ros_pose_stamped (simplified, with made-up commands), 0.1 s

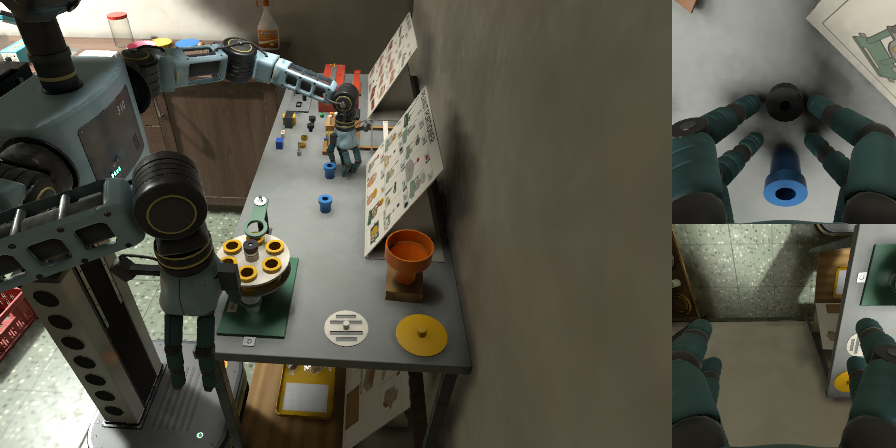R 404 -400 1148, 0 0 -100, 0 100 0, 112, tips 19 -66 131, 19 66 131, -19 66 131, -19 -66 131. L 541 431 876, -1 0 -100, 61 -79 0, 36, tips 19 26 131, 19 -26 131, -19 -26 131, -19 26 131. Base. Camera 588 -749 1631, -5 77 -64, 100 6 0
right_pose: {position: {x: 0.4037, y: -0.3997, z: 1.1477}, orientation: {x: 0.001, y: 1.000, z: 0.000, w: 0.000}}
right_gripper: {position: 0.1117}
right_thumb: {thumb_x: 0.0186, thumb_y: -0.0659, thumb_z: 0.1311}
right_index: {index_x: 0.0186, index_y: 0.0658, index_z: 0.1312}
right_middle: {middle_x: -0.0186, middle_y: 0.0658, middle_z: 0.1312}
right_ring: {ring_x: -0.0186, ring_y: -0.0658, ring_z: 0.1312}
left_pose: {position: {x: 0.5410, y: 0.4313, z: 0.8764}, orientation: {x: -0.947, y: -0.322, z: 0.004, w: 0.001}}
left_gripper: {position: 0.0362}
left_thumb: {thumb_x: 0.0185, thumb_y: 0.0261, thumb_z: 0.1313}
left_index: {index_x: 0.0186, index_y: -0.0264, index_z: 0.1312}
left_middle: {middle_x: -0.0186, middle_y: -0.0264, middle_z: 0.1312}
left_ring: {ring_x: -0.0186, ring_y: 0.0265, ring_z: 0.1311}
base: {forward: 0.0000, left: 0.0000, turn_left: 0.000}

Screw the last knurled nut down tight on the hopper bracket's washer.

right_pose: {position: {x: 0.4038, y: -0.3998, z: 1.1475}, orientation: {x: 0.001, y: 1.000, z: 0.000, w: 0.000}}
right_thumb: {thumb_x: 0.0186, thumb_y: -0.0658, thumb_z: 0.1312}
right_index: {index_x: 0.0186, index_y: 0.0657, index_z: 0.1312}
right_middle: {middle_x: -0.0186, middle_y: 0.0657, middle_z: 0.1312}
right_ring: {ring_x: -0.0186, ring_y: -0.0657, ring_z: 0.1312}
left_pose: {position: {x: 0.5410, y: 0.4312, z: 0.8759}, orientation: {x: -0.947, y: -0.322, z: 0.003, w: 0.000}}
left_gripper: {position: 0.0269}
left_thumb: {thumb_x: 0.0185, thumb_y: 0.0216, thumb_z: 0.1313}
left_index: {index_x: 0.0186, index_y: -0.0224, index_z: 0.1312}
left_middle: {middle_x: -0.0186, middle_y: -0.0219, middle_z: 0.1312}
left_ring: {ring_x: -0.0186, ring_y: 0.0225, ring_z: 0.1311}
